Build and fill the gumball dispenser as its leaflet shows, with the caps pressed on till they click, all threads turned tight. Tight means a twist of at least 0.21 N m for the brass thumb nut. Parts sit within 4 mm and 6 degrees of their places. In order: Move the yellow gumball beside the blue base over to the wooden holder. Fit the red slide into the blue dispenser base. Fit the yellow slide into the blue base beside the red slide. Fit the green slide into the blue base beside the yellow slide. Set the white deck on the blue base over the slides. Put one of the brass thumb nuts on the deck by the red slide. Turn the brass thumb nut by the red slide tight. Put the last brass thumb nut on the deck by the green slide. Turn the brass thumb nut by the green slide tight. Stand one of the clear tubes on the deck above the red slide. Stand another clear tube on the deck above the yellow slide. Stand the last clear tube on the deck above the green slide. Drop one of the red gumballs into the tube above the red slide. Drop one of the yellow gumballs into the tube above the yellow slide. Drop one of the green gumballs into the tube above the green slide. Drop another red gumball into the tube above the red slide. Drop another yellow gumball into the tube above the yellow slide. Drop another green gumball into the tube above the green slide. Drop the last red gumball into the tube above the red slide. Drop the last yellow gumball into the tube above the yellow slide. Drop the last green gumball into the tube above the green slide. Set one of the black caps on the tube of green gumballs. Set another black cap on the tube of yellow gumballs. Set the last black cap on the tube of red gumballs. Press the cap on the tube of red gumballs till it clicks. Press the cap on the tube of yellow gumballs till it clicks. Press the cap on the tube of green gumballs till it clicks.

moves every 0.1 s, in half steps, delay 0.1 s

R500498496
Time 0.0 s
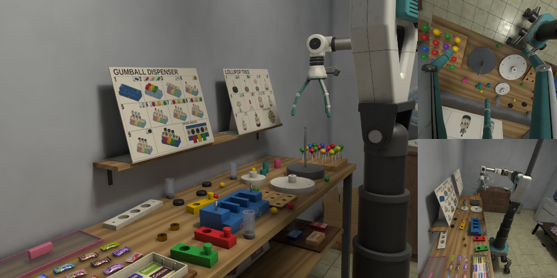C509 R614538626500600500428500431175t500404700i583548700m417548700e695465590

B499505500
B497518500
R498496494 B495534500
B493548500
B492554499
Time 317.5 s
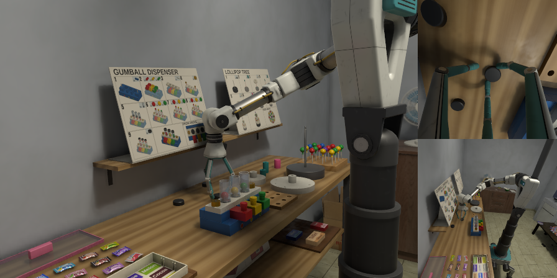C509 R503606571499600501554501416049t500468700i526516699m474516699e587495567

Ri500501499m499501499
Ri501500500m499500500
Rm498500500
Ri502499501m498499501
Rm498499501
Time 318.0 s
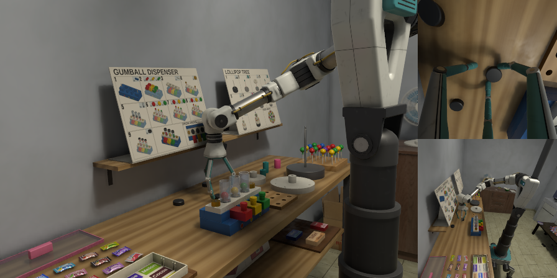C509 R503606571500600500554500416054t500466700i528519699m473518699e587495567

Ri501499501
hold
Ri500499500
R502498496
R511498481
R518500469t500503500i498499500m502498500
R518500469t500508500i493496500m507496500
Rt500512500i490494500m510494500
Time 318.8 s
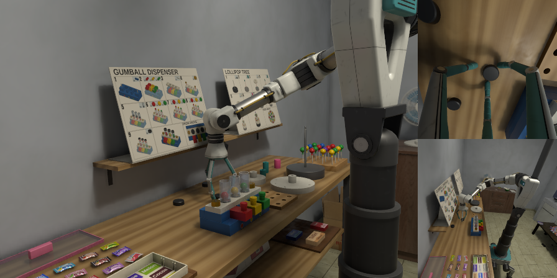C509 R505606567500600500554500416049t500470700i527516699m473516700e589495567

Rt500503499i497498499m503498499
Rt500507498i491495498m509495498
Rt500511496i485492495m515491495
Rt500514497i483490495m518490495
hold
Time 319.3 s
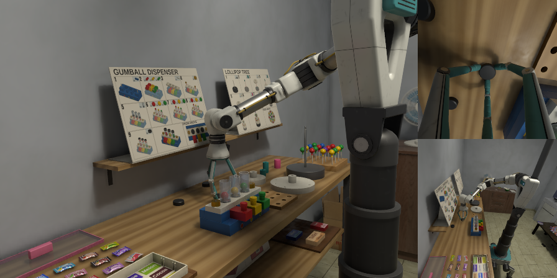C509 R505606567500600500554500416037t500476698i521512699m478513699e589496568

hold
Rm516489495
hold
hold
R502476496
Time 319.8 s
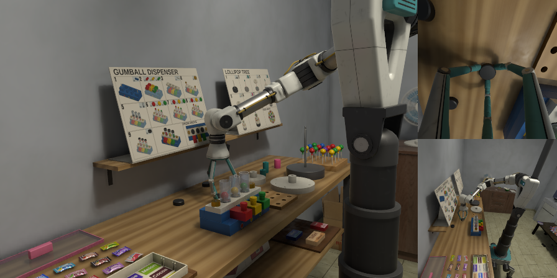C509 R505606567500600500554500416036t500476699i521512699m478513699e589496568

R503456490
R510434471498498498500e519460521
R521426449496494496500
R528420428496492494500
R533416416494490494500
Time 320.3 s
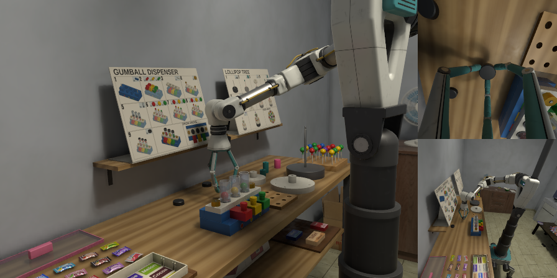C509 R507596562501600499556499417036t500476699i521512699m478513699e592491570

R535412412494490492500
R537408412492490492500
R537404416491488490500
R537406418489488491500
R541418415489486489500e500460508
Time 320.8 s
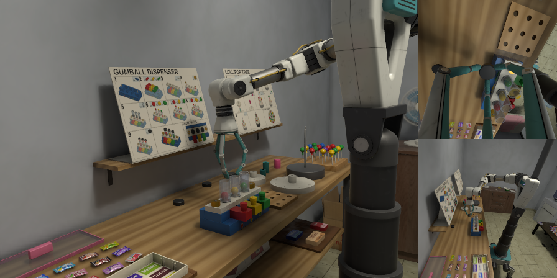C509 R515577544506600495561492422036t500476699i521512699m478513699e596482574

R545438415489488489500
R538468428491490490500
R529496446494492494500
R518508471
R509508485498498498500
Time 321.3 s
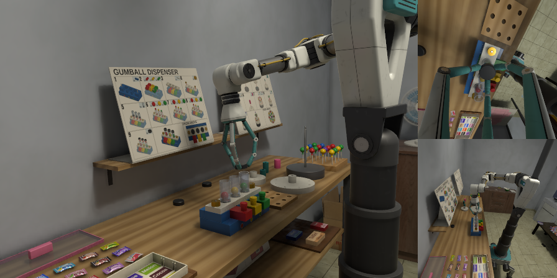C509 R524569530512599490567484427036t500476699i521512699m478513699e596477575

hold
hold
hold
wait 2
R500504498
R500510496i484492495m516488495
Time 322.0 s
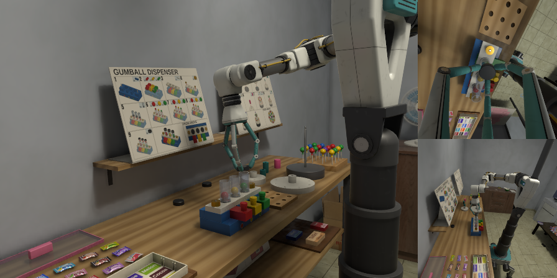C509 R525569529513599489567483428036t500476699i521512699m478513699e596478575

R502512496
R504510494
R506506494502500502500
R506504492504500506500
R506504492509500511500i486490495m518489494
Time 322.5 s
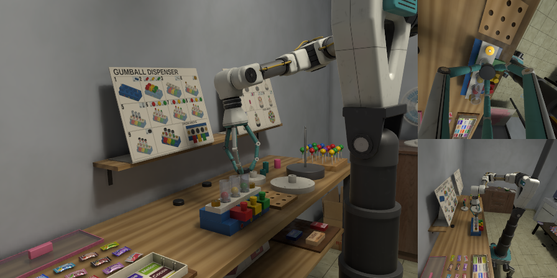C509 R525572528512599490567485427036t500476699i520513699m477512699e597480575

R506504492513500515500
R506504494513500517500
R506502494513500515500
R502500496509500511500
R502500496
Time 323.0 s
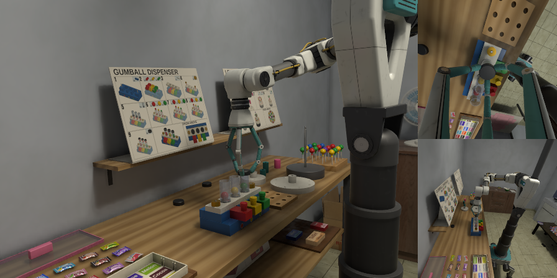C509 R526573528502600497568497427036t500476699i521512699m478512699e601481576

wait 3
Rt500506498i492495498m509495497
Rt500501500i500500501m500500501
Rt500499500i501500500m499500500
Rt500498500i501501500m499501500
Rt500498500i502501499m498501499
Rt500497500i502501500m498501500
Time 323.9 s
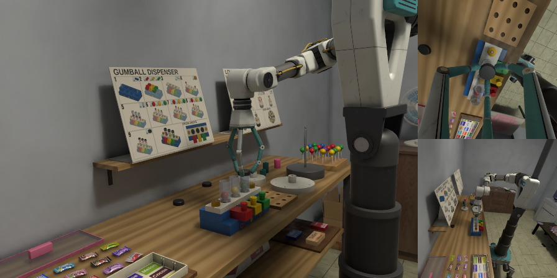C509 R526573528500600498568499427041t500473699i523513699m476514699e602481576

Rt500495500i504502500m496502500
Ri504502500
Ri503502500
Rt500499500
R496488498
R492468498502500502500
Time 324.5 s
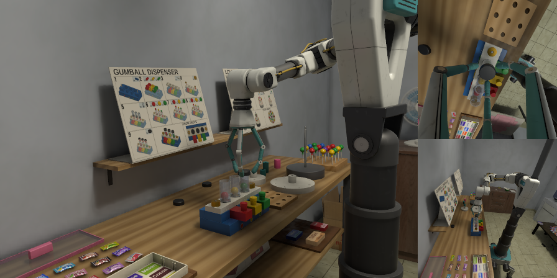C509 R526573528500600498568499427051t500468699i527516699m472516699e601481576

R472456506508502506500t500494500i506503500m495503500
R441460516517506511500
R411484527525510517500e449492487
R396516536529512520500e441510480
R396544542532512524500
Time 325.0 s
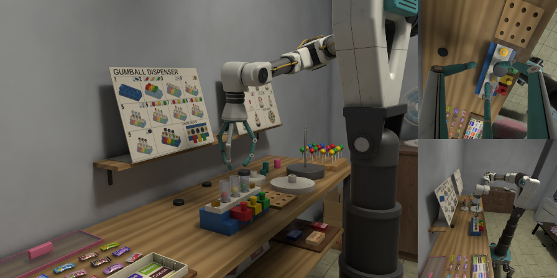C509 R515567532494599508565510425062t500463699i533519699m468519699e596478575

R402566542532512524500
R408578544532510524500
R408586542532510524500
R408586542529510522500
R404582542527510520500
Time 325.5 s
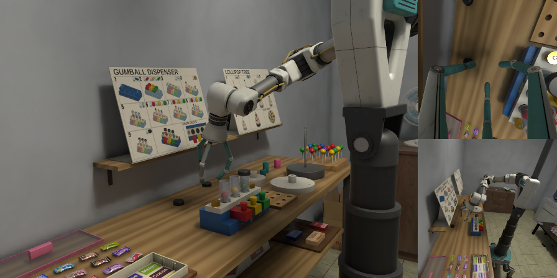C509 R493582543479593530555536425062t500462699i533519699m467519699e584487568

R400570540523508517500
R396560538519506513500
R410550533513504509500
R434544528
R461534520504500506500
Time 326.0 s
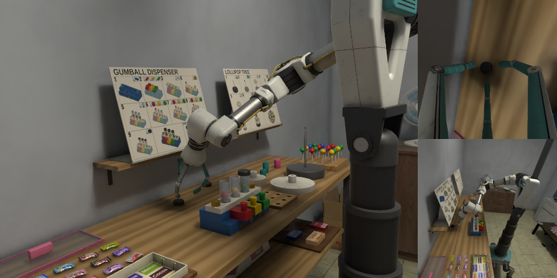C509 R472595552473586544547551428062t500462699i533519699m467519699e571498555

R483520511
R494508502
hold
hold
hold
hold
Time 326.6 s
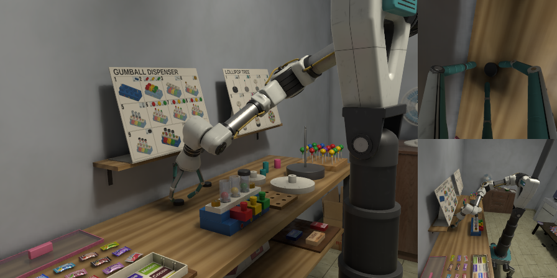C509 R469599554471585545546553429062t500462699i533519699m467519699e568501552

hold
R496508506
R491518515500500498500
R487526519
R487526519t500502500i498499500m502499500
R491520513t500508500i493496500m507496500
Rt500501500i499500500m501500500
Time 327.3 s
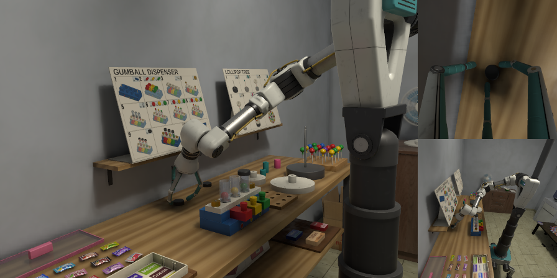C509 R467603557472585544546553429061t500464699i532519699m468518699e567503549

R498502500t500504500i494497500m507496499
Ri499499500m502499500
Rt500504500i497498500m504498500
Rt500504501i497498501m503498501
Rt500504500
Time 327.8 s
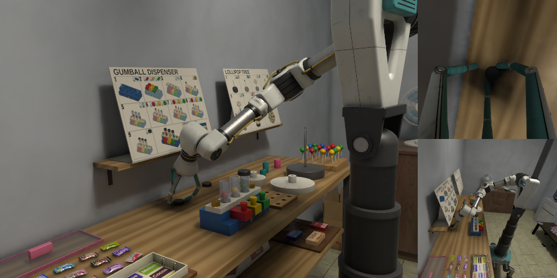C509 R466604558472585544546553429049t500469699i527516699m474515699e567504548

R500498498t500500501i499500500m501499500
Rt500503499i494497498m507497498
Rt500504498i491496497m509496497
Rt500507498i489495497m511495497
Rt500505499i490496498
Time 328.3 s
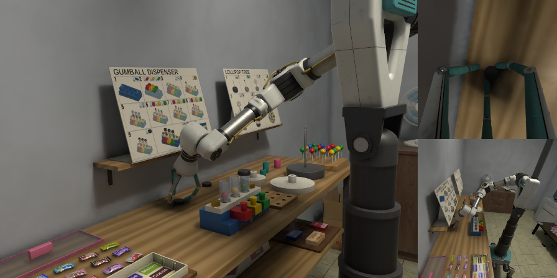C509 R466604558472585544546553429042t500474699i526513699m475512699e567504548

hold
Rm510498498
Rt500495502i497502501m501504501
R504496494496500498500i496502501m502504501
R511496489490500495500m502504501
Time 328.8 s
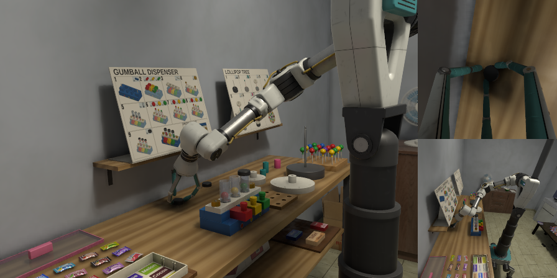C509 R466604558472585544546553429039t500478698i526512699m476511699e567504548

R523496483481500487500i494501500m503502500e505480516
R535498478471500482500t500499500i494500499m504501499e505474520
R542498471464500476500m505501499
R546500469460500474500i494499499m506501499
R546500467458500474500i494499499
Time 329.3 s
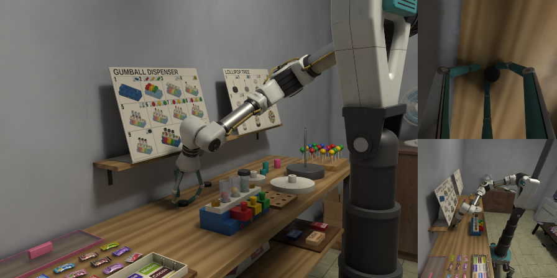C509 R472604554480593532550537422044t500473700i525514700m474514700e568500552

R546502467458500474500i493499498m507500499
R542500469463500476500
R534500474469500480500m508499498
R525500480479500487500t500494500i498502498m503502498
R513500487490500493500t500493500i501503498m501503498
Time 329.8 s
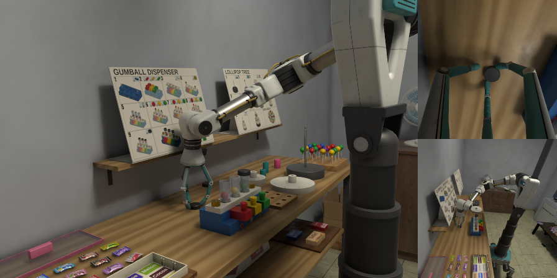C509 R482605547497600505554506416044t500473700i525514700m474515700e569498554

Rm500504499
Ri501502500m499502500
Ri501501500m499501500
Rm499500500
Ri502499501m498499500
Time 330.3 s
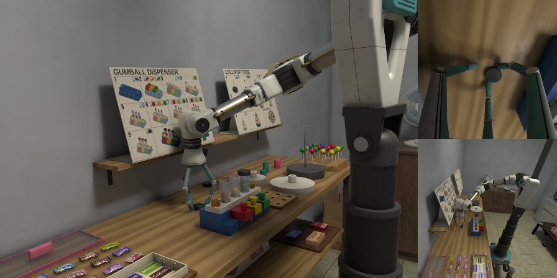C509 R484606545500600500554500416053t500466700i527518699m473518699e569498553

hold
Rm498499501
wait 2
R509498483
R518500471t500503500i498499500m503498500
R518500469t500509500i493496500m507495500
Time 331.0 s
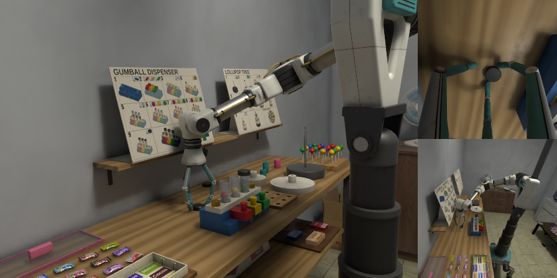C509 R484606544500600500554500416055t500466700i529517699m471517700e569498554

Rt500512500i490494500m511494500
Rt500503499i495497499m505497499
Rt500507498i490494497m510494497
Rt500512496i484491494m516490494
Rt500514496i483491494m517490494
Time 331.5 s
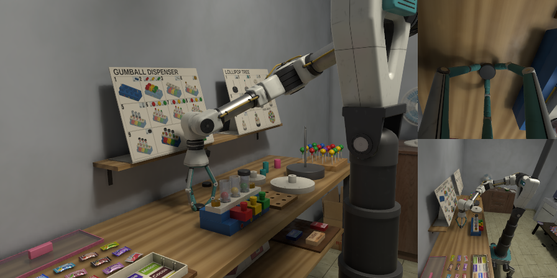C509 R486606541500600500554500416038t500475699i522513699m478512699e571499555

Ri483490495
hold
Rt500512497
hold
hold
R502478496
